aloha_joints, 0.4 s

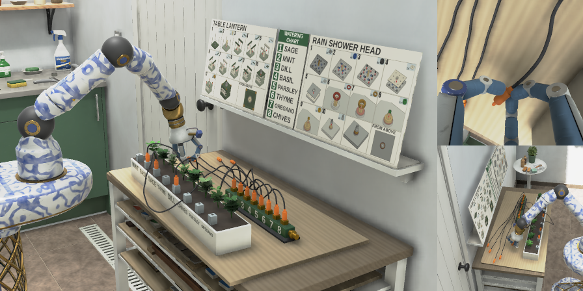R joints 28 46 39 102 122 -39 53, 592 -15 908, 24 -10 -97, -96 13 -25, 6, tips 0 -16 132, 5 6 131, -7 7 131. Torso joints 577. Base. Camera -369 -1752 1623, 51 80 -31, 85 -53 0
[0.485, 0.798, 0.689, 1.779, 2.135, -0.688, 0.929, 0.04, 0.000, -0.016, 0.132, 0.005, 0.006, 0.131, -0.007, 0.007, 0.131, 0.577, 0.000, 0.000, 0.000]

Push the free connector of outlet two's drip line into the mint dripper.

[0.269, 0.627, 0.499, 1.934, 1.862, -0.710, 1.322, 0.00, 0.000, 0.001, 0.121, -0.012, -0.008, 0.113, 0.009, -0.005, 0.114, 0.577, 0.000, 0.000, 0.000]
